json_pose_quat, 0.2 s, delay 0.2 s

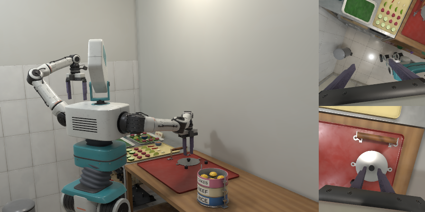R 630 -264 890, 0 0 -100, 85 -52 0, 42. L 299 395 1285, 0 0 -100, 0 -100 0, 128. Base. Camera -1226 -1109 1568, 86 49 -17, 49 -87 -3
{"right": {"position": [0.630, -0.264, 0.890], "rotation": [0.001, -0.871, -0.490, 0.002], "gripper": 0.042}, "left": {"position": [0.299, 0.395, 1.285], "rotation": [0.000, 1.000, 0.000, 0.001], "gripper": 0.128}, "base": [0.000, 0.000, 0.000]}

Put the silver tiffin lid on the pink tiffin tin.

{"right": {"position": [0.628, -0.267, 0.871], "rotation": [0.001, -0.873, -0.488, 0.002], "gripper": 0.038}}
